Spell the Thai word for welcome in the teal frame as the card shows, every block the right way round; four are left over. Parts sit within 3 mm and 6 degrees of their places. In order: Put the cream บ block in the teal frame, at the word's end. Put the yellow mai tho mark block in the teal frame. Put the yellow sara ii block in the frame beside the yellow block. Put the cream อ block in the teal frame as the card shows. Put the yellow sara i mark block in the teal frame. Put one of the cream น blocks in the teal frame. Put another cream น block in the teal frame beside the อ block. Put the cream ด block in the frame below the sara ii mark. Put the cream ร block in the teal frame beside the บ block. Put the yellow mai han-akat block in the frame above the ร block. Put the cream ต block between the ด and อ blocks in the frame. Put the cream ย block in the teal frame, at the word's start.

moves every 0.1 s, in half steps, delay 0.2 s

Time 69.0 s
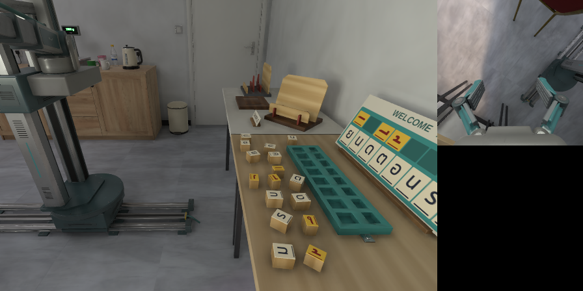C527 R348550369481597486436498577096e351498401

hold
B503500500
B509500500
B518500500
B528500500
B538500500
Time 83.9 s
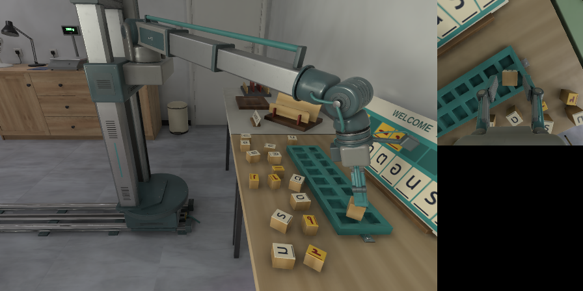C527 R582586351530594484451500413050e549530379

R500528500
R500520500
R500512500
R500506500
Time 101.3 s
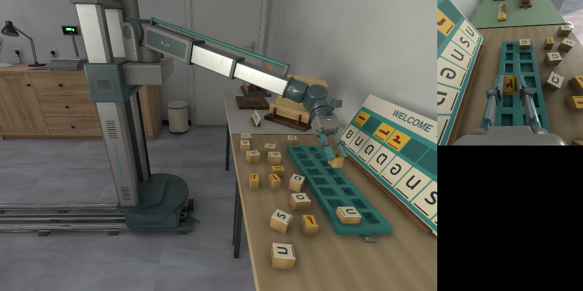C527 R589586397504556417400501496025e567548456

R502530502
R502520500
hold
hold
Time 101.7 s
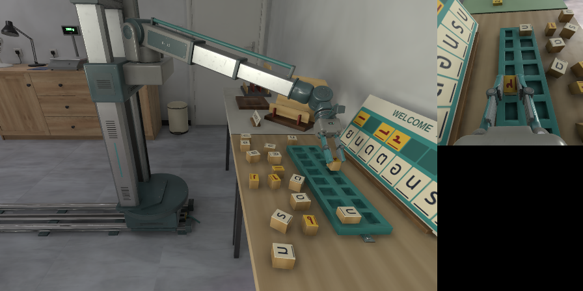C527 R591591399501560420400500499025e569551456

hold
R500508498
R500516498
R500524498
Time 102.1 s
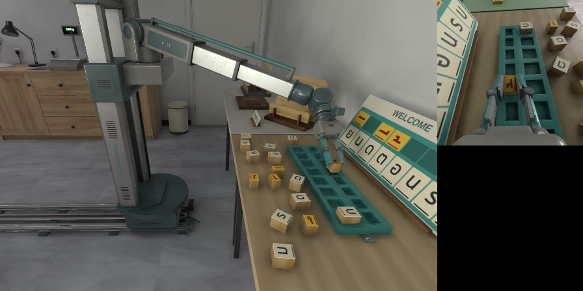C527 R591592399501560420400500499025e569552456

R500526500
R500520500
hold
hold
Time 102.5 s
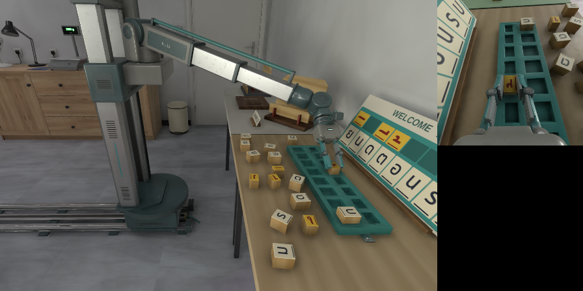C527 R591596398501560420400500499025e569556456

R500502500500502502510
R500502500500502502508
hold
R500500500
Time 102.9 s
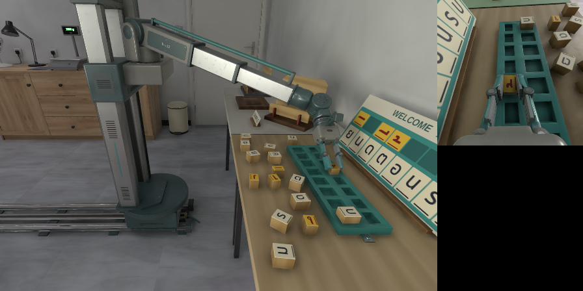C527 R591597398500560420400499499030e570556456

R500496500
R500478500
R498456500
R484450498500498498500
